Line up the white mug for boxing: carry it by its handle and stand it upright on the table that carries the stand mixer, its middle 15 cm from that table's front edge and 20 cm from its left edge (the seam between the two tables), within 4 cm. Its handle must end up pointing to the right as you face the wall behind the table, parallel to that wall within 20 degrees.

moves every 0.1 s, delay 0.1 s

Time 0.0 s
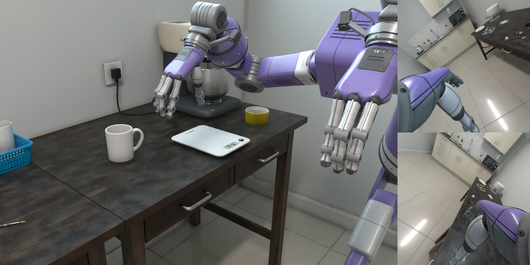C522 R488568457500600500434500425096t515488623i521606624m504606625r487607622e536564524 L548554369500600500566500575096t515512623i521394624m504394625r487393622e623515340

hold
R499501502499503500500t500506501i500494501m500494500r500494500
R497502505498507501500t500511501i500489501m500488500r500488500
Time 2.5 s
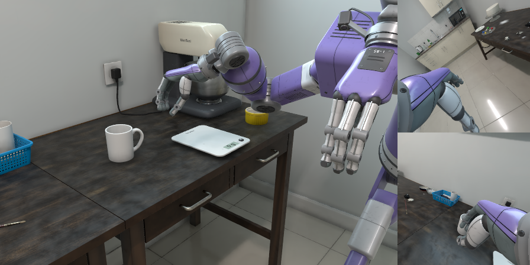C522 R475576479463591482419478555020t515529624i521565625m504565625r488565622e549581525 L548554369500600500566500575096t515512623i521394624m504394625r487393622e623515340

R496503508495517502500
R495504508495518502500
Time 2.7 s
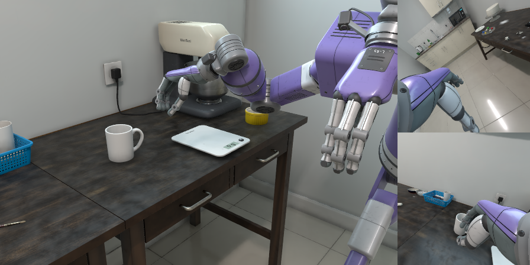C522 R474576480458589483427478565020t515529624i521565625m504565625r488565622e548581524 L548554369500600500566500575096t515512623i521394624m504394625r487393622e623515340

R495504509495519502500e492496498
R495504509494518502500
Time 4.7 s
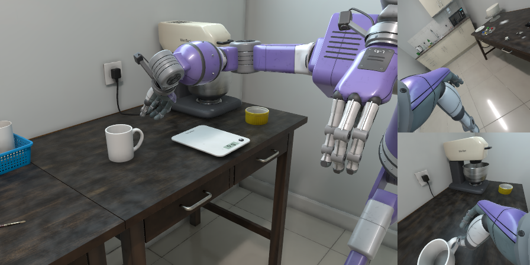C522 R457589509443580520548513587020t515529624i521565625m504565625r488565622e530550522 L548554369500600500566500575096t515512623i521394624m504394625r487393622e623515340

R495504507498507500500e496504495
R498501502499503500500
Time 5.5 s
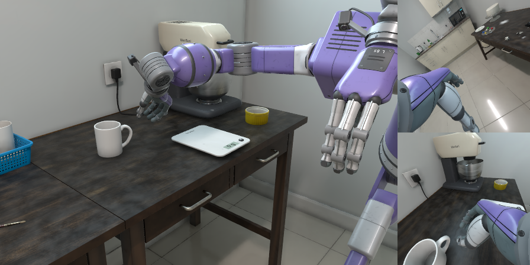C522 R454592513444580523556516581020t515529624i521565625m504565625r488565622e528551520 L548553369500600500566500575096t515512623i521394624m504394625r487393622e623515340

R484526508500503500500e492507489
R484525508500502500500e491507488
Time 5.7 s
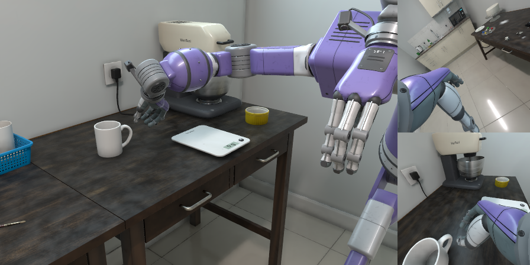C522 R451597515444579524558516580020t515529624i521565625m504565625r488565622e527552518 L548554369500600500566500575096t515512623i521394624m504394625r487393622e623515340

R485522508500501500500e494505490
R487518507e495506491
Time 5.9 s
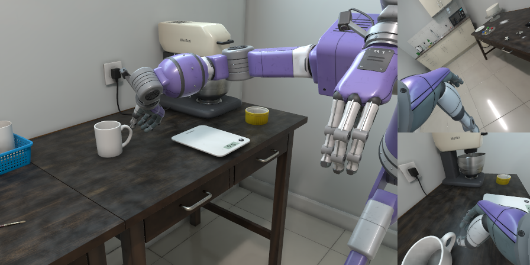C522 R448602517445580525559516579020t515529624i521565625m504565625r488565622e525554516 L548554369500600500566500575096t515512623i521394624m504394625r487393622e623515340

R489514507e496509492
R490511506e497512492
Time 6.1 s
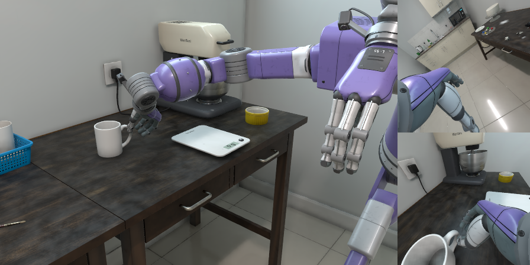C522 R445606518445580525559516579020t515529624i521565625m504565625r488565622e524555514 L548554369500600500566500575096t515512623i521394624m504394625r487393622e623515340

R491509506e497512492
R492507504e497509493
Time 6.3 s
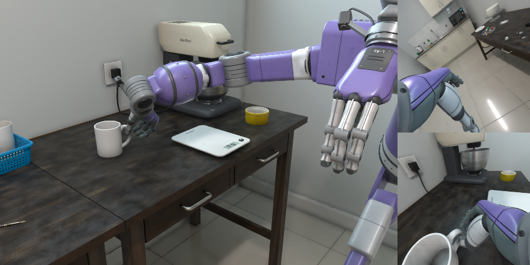C522 R443608520445580525559516579020t515529624i521565625m504565625r488565622e523557512 L548554369500600500566500575096t515512623i521394624m504394625r487393622e623515340

R494505503e499507495
R497502502
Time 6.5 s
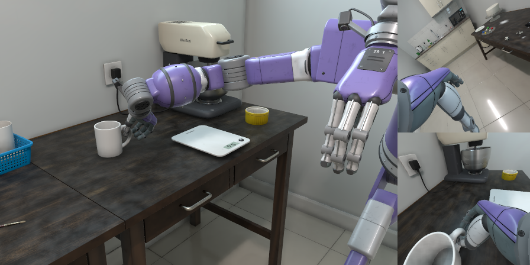C522 R441609521445580525559516579020t515529624i521565625m504565625r488565622e522560510 L548554369500600500566500575096t515512623i521394624m504394625r487393622e623515340

hold
hold
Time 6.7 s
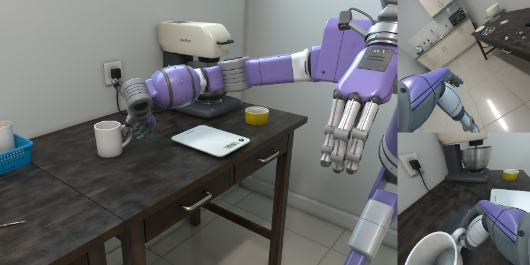C522 R441610521445580525559516579020t515529624i521565625m504565625r488565622e522561510 L548554369500600500566500575096t515512623i521394624m504394625r487393622e623515340

hold
Rt500504500i500495500m500495500r500495500
hold
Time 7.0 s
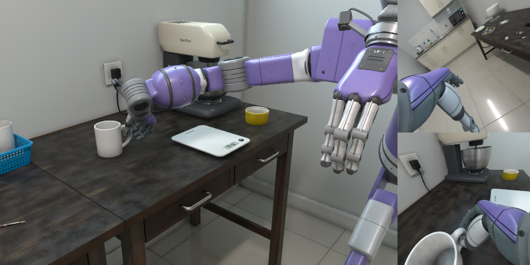C522 R441610521445580525559516579020t515529624i521565625m504565625r488565622e522561510 L548554369500600500566500575096t515512623i521394624m504394625r487393622e623515340

Ri500494500m500495500r500494500
Rt500503500i500494500m500495500r500494500
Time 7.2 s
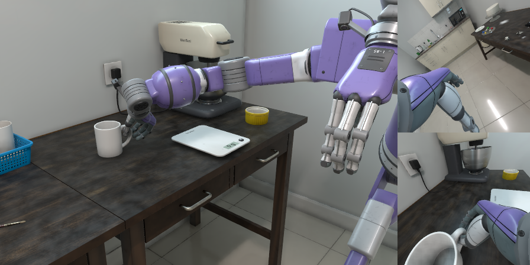C522 R441610521445580525559516579013t515532624i521561626m504560625r488561622e522561510 L548554369500600500566500575096t515512623i521394624m504394625r487393622e623515340

Rt500503500i500494500m500495500r500495500
Ri500494500m500495500r500494500
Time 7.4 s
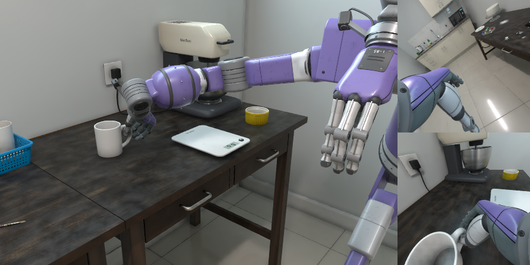C522 R441610521445580525559516579009t515534624i521557626m504558625r488558622e522561510 L548554369500600500566500575096t515512623i521394624m504394625r487393622e623515340

Rt500503501i500494500m500499500r500494500
Rt500499500i500497499m500499499r500494500
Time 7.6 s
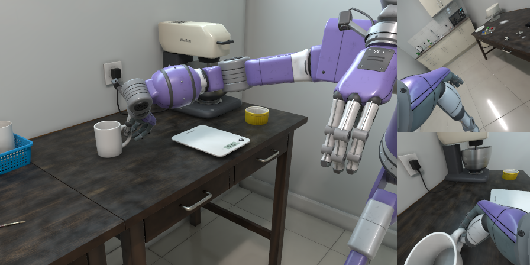C522 R441610521445580525559516579005t515535624i521554626m504556626r487555622e522561510 L548554369500600500566500575096t515512623i521394624m504394625r487393622e623515340

Rt501510497i499494497m500497498
Rt503521491i499488494m500493497
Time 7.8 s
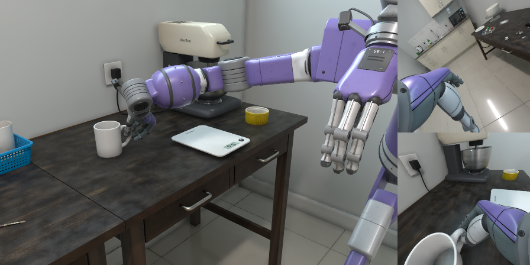C522 R441609521445580525559516579005t515534625i521553626m504556625r487551622e522561510 L548554369500600500566500575096t515512623i521394624m504394625r487393622e623515340

hold
Rt503516494i499493496m500497499
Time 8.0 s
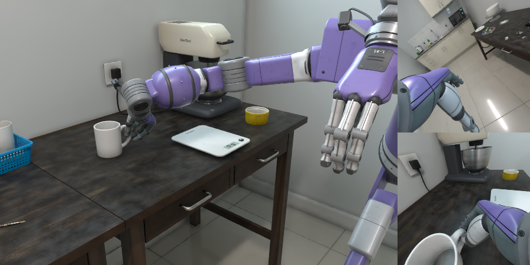C522 R441610521445580525559516579001t514537623i521551626m504555625r488550622e522561510 L548554369500600500566500575096t515512623i521394624m504394625r487393622e623515340

Rt503516494i499492496m501495498
R500497500500501501500t503518493i499491496m501493497
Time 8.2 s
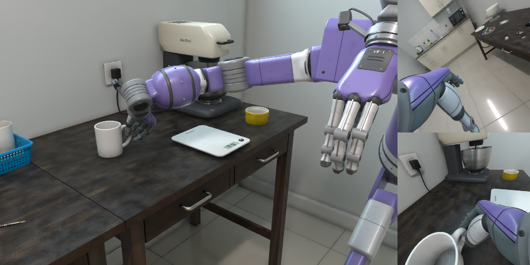C522 R441610521445580525559515579000t515538623i521551625m503555625r488550622e522561510 L548554369500600500566500575096t515512623i521394624m504394625r487393622e623515340

R500495500t503520492i499488495m501492496
R500493500t504522490i498487494m501491495
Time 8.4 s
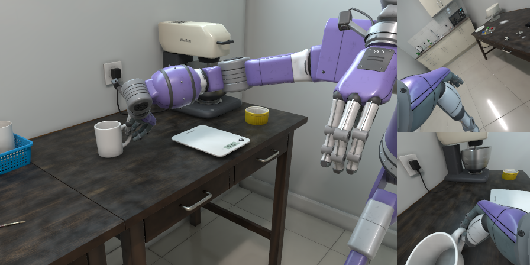C522 R441609521445579526559516579000t515539623i522551625m504556625r488550622e522561510 L548554369500600500566500575096t515512623i521394624m504394625r487393622e623515340

R500491500m501490495
R500488499
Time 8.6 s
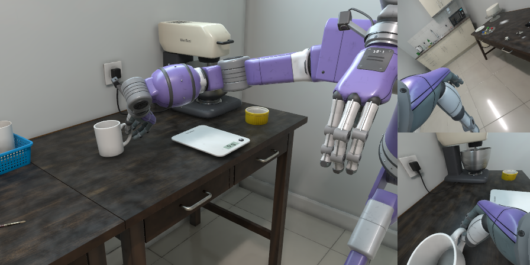C522 R441608521445579526560515579000t515539623i520551625m504556624r488550622e522560510 L548554369500600500566500575096t515512623i521394624m504394625r487393622e623515340

R500485499t503521491
R500482500
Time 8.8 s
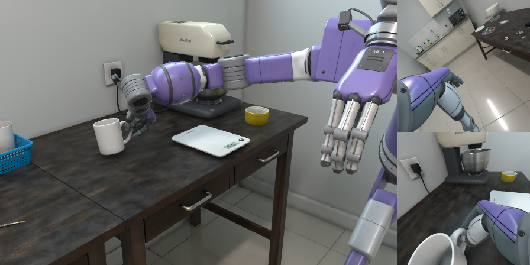C522 R441605521445579526560516579000t515540622i518551624m504555624r488550622e522559510 L548554369500600500566500575096t515512623i521394624m504394625r487393622e623515340

R500482500
R500481500
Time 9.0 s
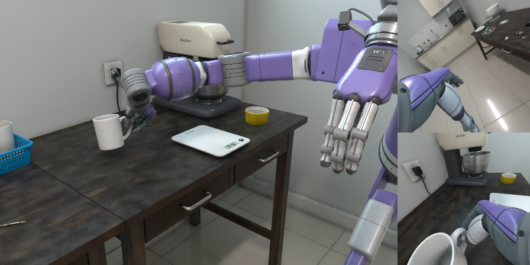C522 R441602521445579526560515579000t515540622i518550624m504555624r488550622e522557511 L548554369500600500566500575096t515512623i521394624m504394625r487393622e623515340

R500485500
hold
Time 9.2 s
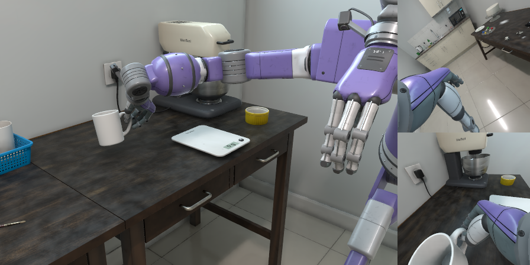C522 R441598521445579526560516579000t515541622i518550624m504555624r488550622e522555511 L548554369500600500566500575096t515512623i521394624m504394625r487393622e623515340

Rt504520491i502486494m500493497r501493497
Rt504520491m500497500r501495498
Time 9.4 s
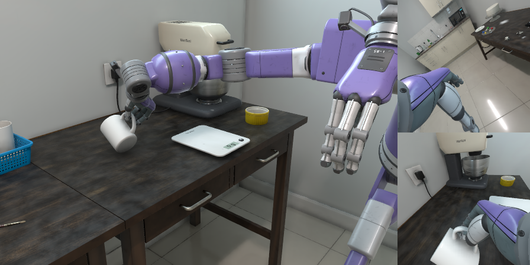C522 R441597521445579526560516579000t514542622i518551625m505549622r487550622e522554512 L548554369500600500566500575096t515512623i521394624m504394625r487393622e623515340

Ri500485493
Rt503520491i496486493m500497499
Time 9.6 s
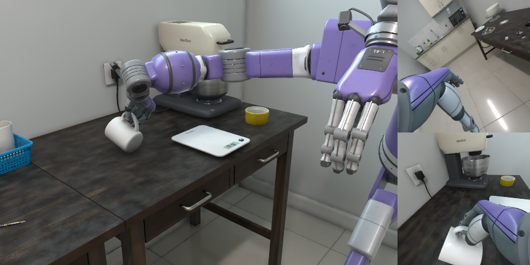C522 R441597521445579526559516579000t515543621i525549624m505549623r488547621e522554512 L548554369500600500566500575096t515512623i521394624m504394625r487393622e623515340

R501499500i494486493m500496498
R502499502501499502500t504520491e503494506
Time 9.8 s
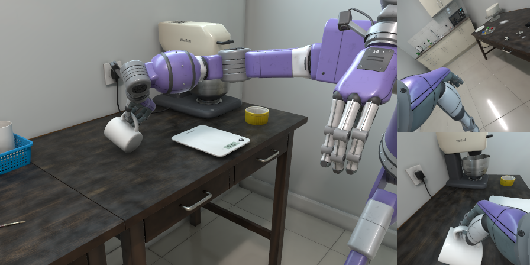C522 R441597521445579526560516579000t514544621i521550624m504550623r488548621e522554512 L548554369500600500566500575096t515512623i521394624m504394625r487393622e623515340

R503499500502497504500t506520491e505488510
R504501494503494505500i497484492
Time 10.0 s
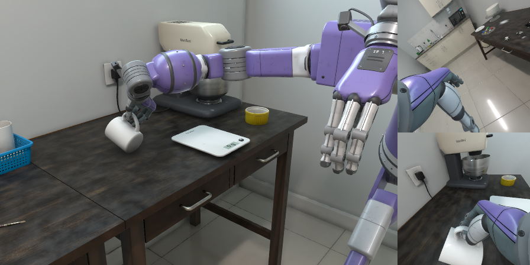C522 R441597521443578526558516580000t514544621i523550625m504550623r488547621e523553513 L548554369500600500566500575096t515512623i521394624m504394625r487393622e623515340

R505501492504492507500i496483492
R507502496505492509500t506519491
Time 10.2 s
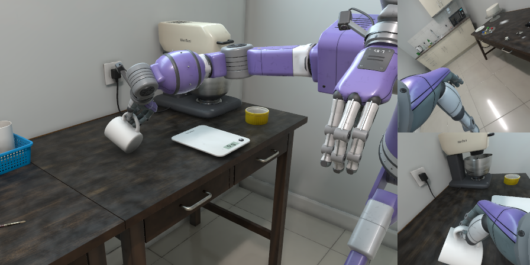C522 R442597519437574525552516584000t514545621i522550625m504550623r488547621e526556516 L548554369500600500566500575096t515512623i521394624m504394625r487393622e623515340

R507501499505492510500
R508501498505491510500t507520491
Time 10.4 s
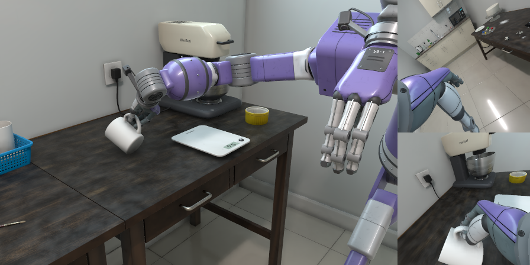C522 R443597519432570524548516586000t514544621i521550625m504550623r488547621e528559518 L548554369500600500566500575096t515512623i521394624m504394625r487393622e623515340

R508501498504491510500r500499500
R508502498504491511500i498482491e524527510
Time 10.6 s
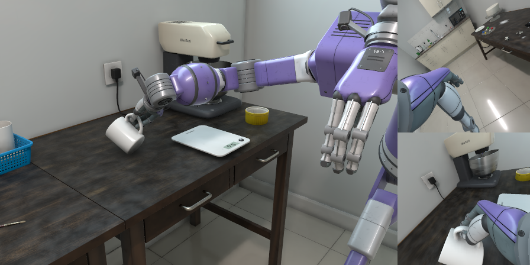C522 R445597518426564521540516590000t514544621i521550625m504550623r488547621e533564521 L548554369500600500566500575096t515512623i521394624m504394625r487393622e623515340

R508502499504490511500i498481491m500495498e527531508
R509502499503490510500e528530507
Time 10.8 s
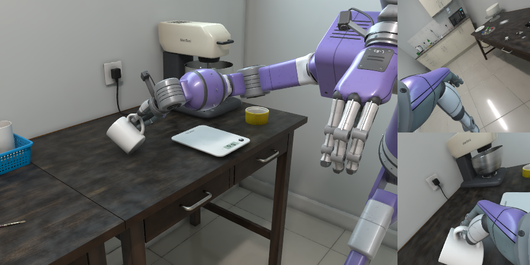C522 R446598518420557518533516593000t514544622i521550625m504550623r488547621e537570523 L548554369500600500566500575096t515512623i521394624m504394625r487393622e623515340

R509503500503490510500t508521490e529527506
R509504501502490510500e531526505
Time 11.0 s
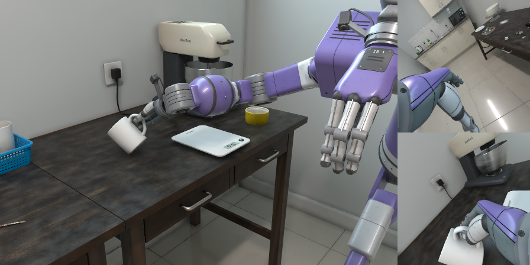C522 R448598518415551513525516596000t514544622i521550625m504549623r488547621e543576524 L548554369500600500566500575096t515512623i521394624m504394625r487393622e623515340

R508504502502489509500e533525503
R508505503501488509500i498480490e534524502
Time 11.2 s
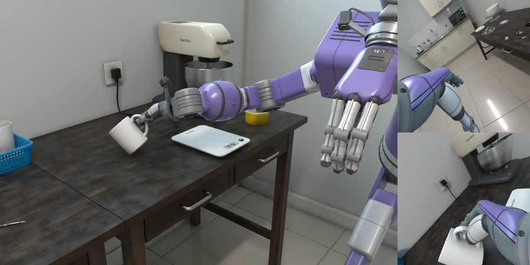C522 R449598518411545507516516597000t514544622i521551625m504549623r488547621e550581526 L548554369500600500566500575096t515512623i521394624m504394625r487393622e623515340

R508506504501488508500t509521490e535522501
R508507505501488507500e534519500
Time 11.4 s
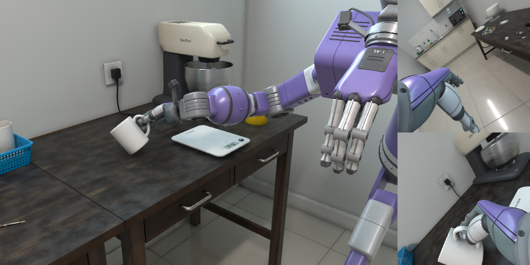C522 R451599518408539500506516599000t514544622i521550625m504549623r488547621e557586526 L548554369500600500566500575096t515512623i521394624m504394625r487393622e623515340

R507507506500487506500i498479490e533515500
R507508508500486504500e532512500
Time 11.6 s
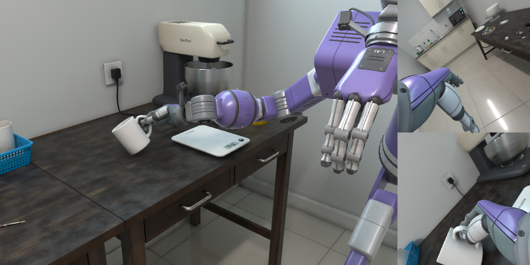C522 R453600519406533489494515599000t515544622i521550625m504548623r488547622e568592526 L548554369500600500566500575096t515512623i521394624m504394625r487393622e623515340

R506509509500486503500e528506502
R505509510500486503500
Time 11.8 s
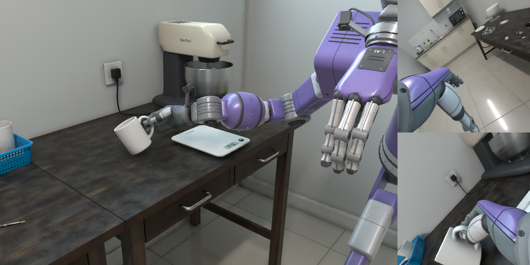C522 R454601520407532482486515598000t515544622i520551626m504548623r488548622e571593526 L548554369500600500566500575096t515512623i521394624m504394625r487393622e623515340

R505509511499486502500
R505509511499487502500i499479490
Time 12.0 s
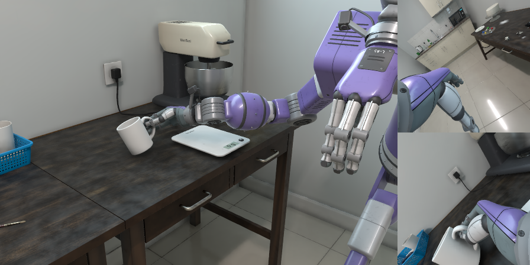C522 R455603522409529472476514596000t514544622i520550625m504548623r488548622e576593527 L548554369500600500566500575096t515512623i521394624m504394625r487393622e623515340

R506509510499489503500t510522490
R507510508499492502500
